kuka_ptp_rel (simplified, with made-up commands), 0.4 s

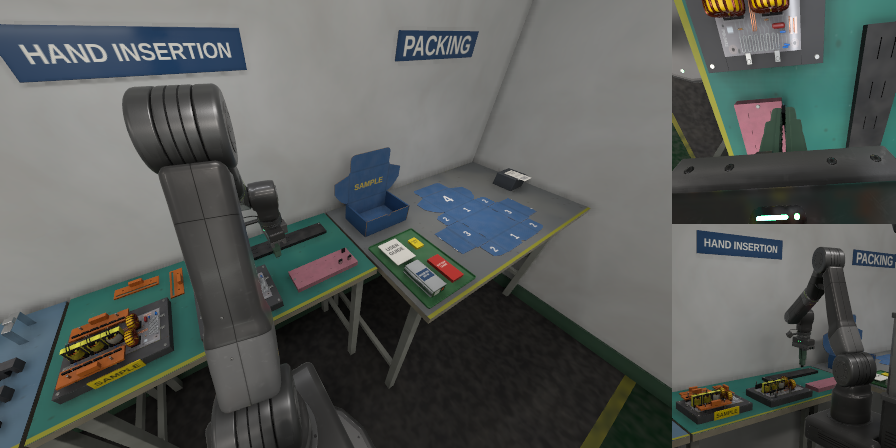R joints 14 35 92 0 53 -103, 497 -176 129, 0 -1 -100, 100 -1 0, 4. Torso joints 447. Base. Camera -95 -46 701, 67 -41 -62, -52 -85 0

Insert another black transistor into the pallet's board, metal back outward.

PTP_REL {A1 -11.99, A2 -1.91, A3 1.37, A4 0.10, A5 0.45, A6 11.95}
GRIP(0.5)
